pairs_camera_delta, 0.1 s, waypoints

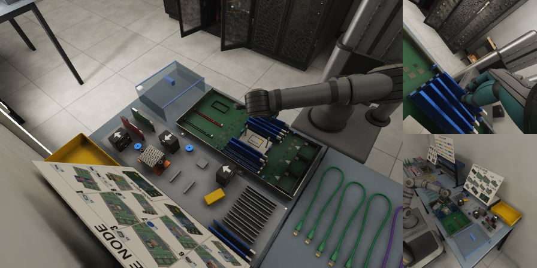R 245 -58 803, 21 56 80, 61 -72 34, 1, tips 13 33 105, 19 46 106, 4 47 105. Base. Camera 684, -5 -58 -81

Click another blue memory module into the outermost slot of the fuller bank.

position x=+0 y=+1 z=+3 rotation rx=+0.0 ry=+1.5 rz=+2.1 grip=-1 thumb thumb_x=+1 thumb_y=+8 thumb_z=-2 index index_x=-1 index_y=-6 index_z=-2 middle middle_x=+0 middle_y=-4 middle_z=-2 | base forward=+0 left=+0 turn_left=+0.0
